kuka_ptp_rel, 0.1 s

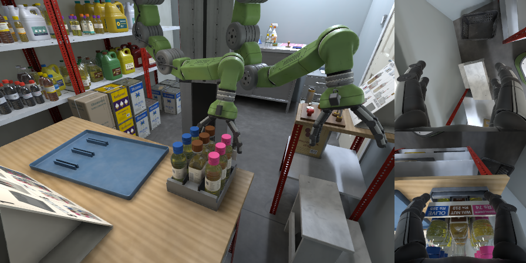R joints -58 -12 58 55 19 -116 19, 386 134 87, 33 -9 -94, 25 97 -1, 104, tips 19 -66 149, 18 55 151, -18 83 140, -18 -82 141. L joints 40 -11 35 101 137 125 155, 421 484 172, 33 27 -91, -45 -80 -40, 126, tips 18 74 147, 18 -74 147, -18 -74 147, -18 74 147. Torso joints 812. Base. Camera 942 193 472, -83 -19 -52, -22 98 -1

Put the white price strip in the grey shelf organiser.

R: PTP_REL {A1 0.04, A2 0.05, A3 -0.42, A4 -0.14, A5 -0.36, A6 0.73, A7 -0.25}
